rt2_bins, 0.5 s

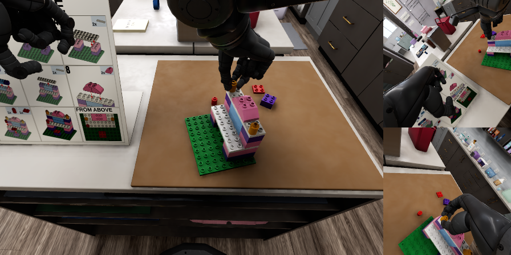R 483 -71 131, 0 1 -100, 61 -79 -1, 8, tips 15 35 125, 24 58 125, 7 58 126, -10 42 56, -22 42 51. L 409 223 221, 0 0 -100, -94 34 0, 21, tips 16 -22 107, 17 -72 108, 7 -44 74, -10 -41 66, -21 -39 59. Base. Head 2 42. Camera 169 4 386, 60 2 -80, 3 -100 -1

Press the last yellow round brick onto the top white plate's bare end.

0 128 128 125 127 128 196 255 128 131 126 127 126 127 128 126 127 128 128 128 128 128 128 128 128 128 128 128 128 198 128 128 128 128 128 128 128 128 128 128 128 128 128 128 128 128 128 128 128 128
